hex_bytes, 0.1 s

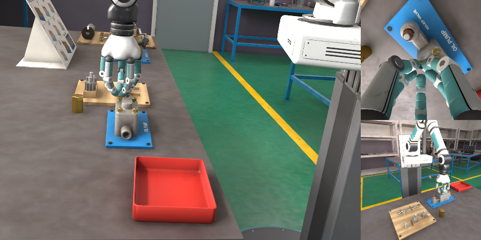R -133 337 1099, 0 100 0, 6 0 -100, 15, tips 0 -16 147, 15 -5 147, 9 13 146, -9 13 146, -15 -5 146. Camera 441, 3 35 94, 100 -9 0

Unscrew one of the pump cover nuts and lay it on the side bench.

7FC8027FD807800A8DE6B800800800800800800800800800800800800800800800
